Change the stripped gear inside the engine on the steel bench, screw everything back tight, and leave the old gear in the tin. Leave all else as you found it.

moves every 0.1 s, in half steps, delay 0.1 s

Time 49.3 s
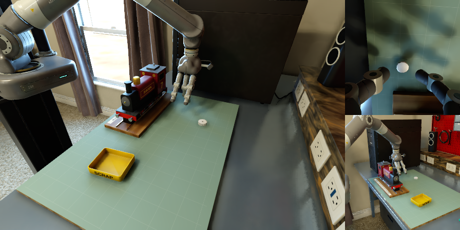C533 R522596450500600500460500408053t500462679i530619661m500538681r470620661e433483443

Rt500452496i500475514m500541497r500475514
Rt500470494i500484508m500524495
Rm500513497r500491504
Rt500494497m500507498
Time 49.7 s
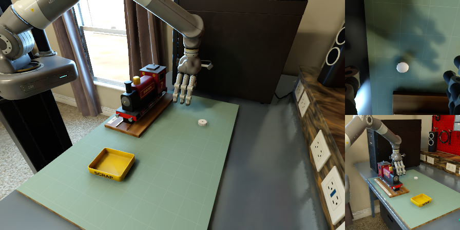C533 R522596450500600500460500408150t500411678i530592677m500585680r470593677e433483443

hold
R498492500t500506499i500491500m500491499r500491500
R498482500t500511500i500488500m500488500r500488500
R496466500500496500500t500511500i500489500m500489500r500489500
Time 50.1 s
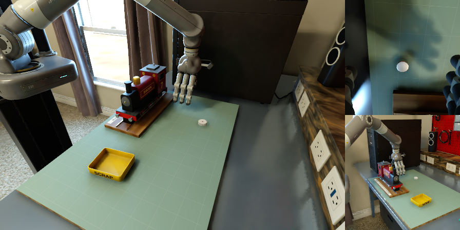C533 R522595450500600500460500408149t500412676i530585679m500584679r470585679e433483443

R490448498500488500500t500509499i500489499m500489499r500489499
R474432498500472500500t500507500i500489500m500489500r500489500
R452420497500450500500t500507500i500489500m500489500r500489500
R438416497500434500500t500507500i500495500m500495500r500495500
